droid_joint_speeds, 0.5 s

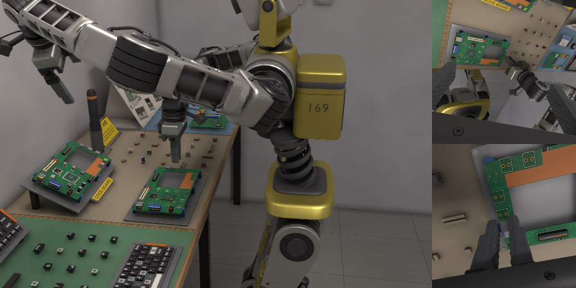R joints 68 39 -85 124 -110 91 84, 326 -110 919, 0 0 -100, 0 100 0, 13. L joints 126 43 -109 74 -36 91 -139, 474 180 1243, -9 -54 -83, 16 -83 53, 110. Torso joints 463. Base. Camera -37 1197 1569, 17 -90 -41, -98 -18 -2

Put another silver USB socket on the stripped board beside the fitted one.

[-0.05, 0.00, -0.04, -0.03, -0.07, -0.05, -0.02, 1.00, 0.00, 0.00, 0.00, 0.00, 0.00, 0.00, 0.00, 0.00, 0.000, 0.000, 0.000, 0.000]
